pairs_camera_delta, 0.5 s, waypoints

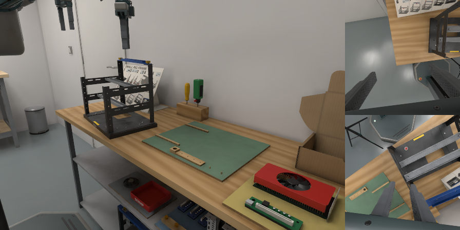R -205 -303 970, 1 95 31, -4 -31 95, 36. L -634 -524 1324, 0 95 31, 70 22 -68, 128. Base. Camera 1219, 0 -95 -31

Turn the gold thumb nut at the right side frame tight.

R: position x=-8 y=+0 z=-8 rotation rx=-0.4 ry=-0.1 rz=+0.4 | L: position x=+0 y=+0 z=+0 rotation rx=+0.1 ry=+0.0 rz=+0.1 | base forward=+0 left=+0 turn_left=+0.0
